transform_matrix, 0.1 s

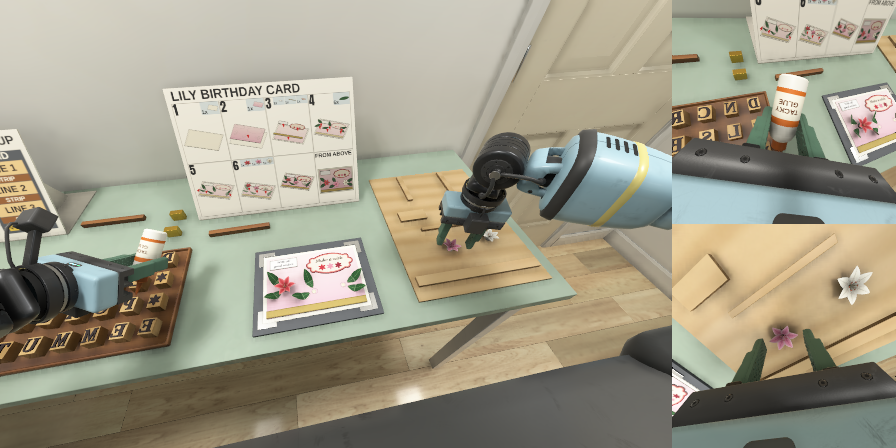R 484 -334 33, -1 0 -100, -34 -94 0, 52. L 487 261 109, 67 -33 -66, -43 -90 1, 33. Base. Head -10 49. Camera 199 -14 479, 64 -12 -76, -18 -98 0
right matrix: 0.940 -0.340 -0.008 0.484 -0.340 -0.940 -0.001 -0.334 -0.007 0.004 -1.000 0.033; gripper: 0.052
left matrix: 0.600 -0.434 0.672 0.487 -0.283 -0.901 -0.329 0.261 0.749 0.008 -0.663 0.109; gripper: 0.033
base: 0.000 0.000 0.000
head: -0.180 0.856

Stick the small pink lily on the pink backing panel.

right matrix: 0.941 -0.340 -0.007 0.484 -0.340 -0.941 -0.001 -0.334 -0.006 0.003 -1.000 0.026
left matrix: 0.599 -0.434 0.673 0.487 -0.282 -0.901 -0.330 0.261 0.749 0.007 -0.662 0.110; gripper: 0.023
head: -0.178 0.857
